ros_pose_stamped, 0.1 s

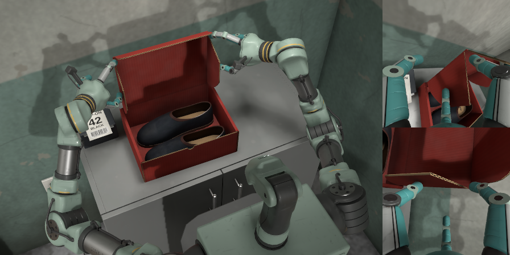R 660 -193 291, 80 50 -34, 55 -36 75, 101, tips 0 -59 146, 50 29 147, -50 29 147. L 676 168 290, 75 -56 -35, 2 -51 86, 100, tips 0 58 147, 50 -29 147, -50 -31 147. Base. Camera -324 308 1302, 57 -23 -79, -40 -92 -2
right_pose: {position: {x: 0.6598, y: -0.1931, z: 0.2909}, orientation: {x: 0.604, y: 0.555, z: 0.563, w: 0.104}}
right_gripper: {position: 0.1010}
right_thumb: {thumb_x: 0.0000, thumb_y: -0.0594, thumb_z: 0.1464}
right_index: {index_x: 0.0502, index_y: 0.0288, index_z: 0.1468}
right_middle: {middle_x: -0.0503, middle_y: 0.0292, middle_z: 0.1470}
left_pose: {position: {x: 0.6762, y: 0.1685, z: 0.2896}, orientation: {x: 0.794, y: 0.212, z: 0.352, w: 0.448}}
left_gripper: {position: 0.1003}
left_thumb: {thumb_x: 0.0000, thumb_y: 0.0579, thumb_z: 0.1466}
left_index: {index_x: 0.0501, index_y: -0.0293, index_z: 0.1470}
left_middle: {middle_x: -0.0500, middle_y: -0.0306, middle_z: 0.1472}
base: {forward: 0.0000, left: 0.0000, turn_left: 0.000}

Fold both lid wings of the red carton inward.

right_pose: {position: {x: 0.6662, y: -0.1995, z: 0.2921}, orientation: {x: 0.633, y: 0.513, z: 0.580, w: 0.014}}
right_gripper: {position: 0.1008}
right_thumb: {thumb_x: 0.0000, thumb_y: -0.0589, thumb_z: 0.1471}
right_index: {index_x: 0.0500, index_y: 0.0295, index_z: 0.1467}
right_middle: {middle_x: -0.0506, middle_y: 0.0294, middle_z: 0.1470}
left_pose: {position: {x: 0.6832, y: 0.1734, z: 0.2904}, orientation: {x: 0.774, y: 0.257, z: 0.280, w: 0.507}}
left_thumb: {thumb_x: 0.0000, thumb_y: 0.0581, thumb_z: 0.1464}
left_index: {index_x: 0.0503, index_y: -0.0295, index_z: 0.1470}
left_middle: {middle_x: -0.0520, middle_y: -0.0257, middle_z: 0.1462}
